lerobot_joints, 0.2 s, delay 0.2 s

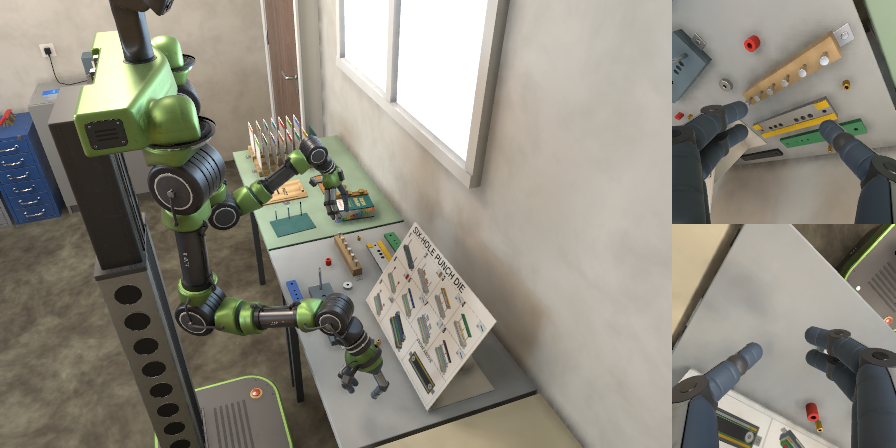R joints 33 -12 119 -8 -67 -167, 384 -431 892, 0 0 -100, -71 70 0, 38, tips 0 -28 146, 12 27 147, -12 27 147. L joints 4 5 116 -5 -89 -129, 537 204 981, 11 -42 -90, 67 70 -24, 64, tips 0 41 146, 12 -40 147, -12 -40 147. Torso joints 688. Base. Camera 104 -1169 1935, 24 78 -57, 95 -30 -2
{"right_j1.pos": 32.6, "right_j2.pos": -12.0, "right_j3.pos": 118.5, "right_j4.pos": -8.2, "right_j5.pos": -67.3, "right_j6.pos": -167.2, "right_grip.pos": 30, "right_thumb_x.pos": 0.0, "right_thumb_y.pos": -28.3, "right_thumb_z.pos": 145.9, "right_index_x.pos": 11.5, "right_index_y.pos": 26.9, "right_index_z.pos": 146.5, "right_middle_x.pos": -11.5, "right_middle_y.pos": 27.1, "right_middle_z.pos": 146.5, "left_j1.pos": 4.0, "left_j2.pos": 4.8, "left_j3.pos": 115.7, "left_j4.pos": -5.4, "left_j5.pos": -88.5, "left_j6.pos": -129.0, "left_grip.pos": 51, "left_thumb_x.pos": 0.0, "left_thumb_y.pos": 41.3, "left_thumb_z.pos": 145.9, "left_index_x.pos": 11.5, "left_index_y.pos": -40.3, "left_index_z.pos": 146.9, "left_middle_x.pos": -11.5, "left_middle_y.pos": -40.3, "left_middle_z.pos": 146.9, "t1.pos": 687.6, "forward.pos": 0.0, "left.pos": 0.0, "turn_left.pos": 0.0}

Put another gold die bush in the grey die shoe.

{"right_j1.pos": 32.6, "right_j2.pos": -12.0, "right_j3.pos": 118.5, "right_j4.pos": -8.2, "right_j5.pos": -67.3, "right_j6.pos": -167.2, "right_grip.pos": 30, "right_thumb_x.pos": 0.0, "right_thumb_y.pos": -28.8, "right_thumb_z.pos": 145.8, "right_index_x.pos": 11.5, "right_index_y.pos": 27.1, "right_index_z.pos": 146.6, "right_middle_x.pos": -11.5, "right_middle_y.pos": 27.4, "right_middle_z.pos": 146.5, "left_j1.pos": 0.0, "left_j2.pos": 11.0, "left_j3.pos": 98.5, "left_j4.pos": -13.8, "left_j5.pos": -74.8, "left_j6.pos": -140.8, "left_grip.pos": 32, "left_thumb_x.pos": 0.0, "left_thumb_y.pos": 29.3, "left_thumb_z.pos": 145.0, "left_index_x.pos": 11.5, "left_index_y.pos": -28.2, "left_index_z.pos": 146.9, "left_middle_x.pos": -11.5, "left_middle_y.pos": -28.2, "left_middle_z.pos": 146.9, "t1.pos": 687.6, "forward.pos": -0.1, "left.pos": 0.0, "turn_left.pos": 0.0}
